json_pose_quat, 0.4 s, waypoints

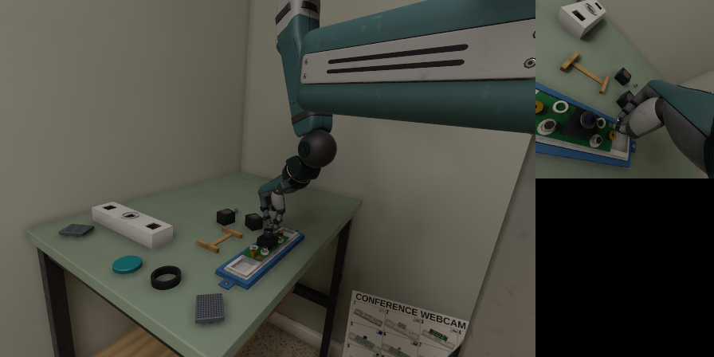R 397 15 850, 2 -9 -100, 99 14 1, 1, tips 15 34 124, 16 56 126, 7 44 63. Base. Camera -107 387 1133, 79 -55 -26, -55 -83 8
{"arm": {"position": [0.397, 0.015, 0.850], "rotation": [0.040, 0.655, 0.754, -0.028], "gripper": 0.001, "thumb": [0.015, 0.034, 0.124], "index": [0.016, 0.056, 0.126], "middle": [0.007, 0.044, 0.063]}, "base": [0.000, 0.000, 0.000]}

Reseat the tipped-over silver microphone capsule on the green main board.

{"arm": {"position": [0.375, 0.033, 0.846], "rotation": [0.040, 0.636, 0.770, -0.026], "gripper": 0.000, "thumb": [0.016, 0.042, 0.121], "index": [0.017, 0.047, 0.123]}}
